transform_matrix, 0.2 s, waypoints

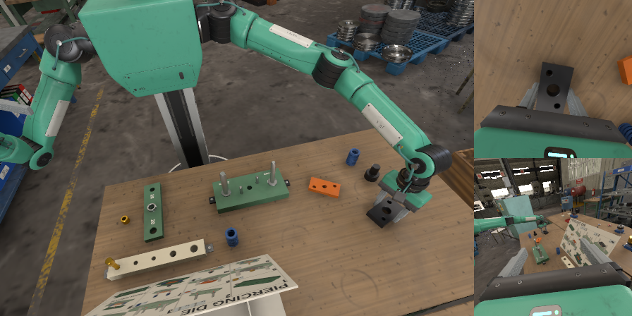R 501 -271 418, 37 91 -16, 93 -38 2, 110. L 688 605 17, 4 -13 -99, -94 -33 0, 56. Base. Camera 963 132 697, -67 9 -74, 21 97 -8
right matrix: 0.046 0.926 0.374 0.501 0.159 -0.377 0.913 -0.271 0.986 0.018 -0.164 0.418; gripper: 0.110
left matrix: 0.330 -0.943 0.043 0.688 -0.934 -0.333 -0.128 0.605 0.135 0.002 -0.991 0.017; gripper: 0.056
base: 0.000 0.000 0.000

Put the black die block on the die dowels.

right matrix: 0.043 0.926 0.375 0.500 0.158 -0.377 0.913 -0.271 0.987 0.020 -0.163 0.418
left matrix: 0.334 -0.942 0.047 0.672 -0.933 -0.337 -0.125 0.590 0.134 -0.002 -0.991 0.091; gripper: 0.046
base: 0.000 0.000 0.001
